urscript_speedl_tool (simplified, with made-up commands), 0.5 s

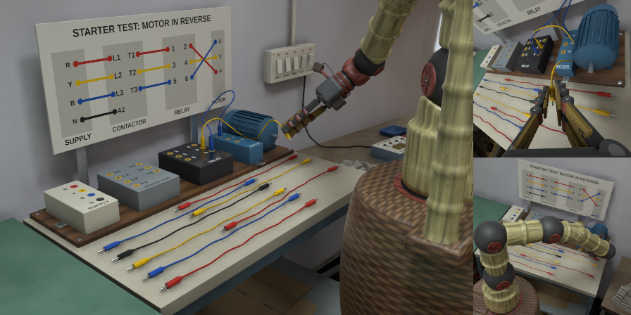R 143 427 1357, -75 67 0, 35 39 85, 11. Base. Camera 561, 0 35 93, 100 1 0

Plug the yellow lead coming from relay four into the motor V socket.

speedl(in_tool([0.118, -0.008, 0.099, -0.32, 1.05, -0.24]), a=5)
rq_move(255)
set_base([0.000, 0.000, 0.000])
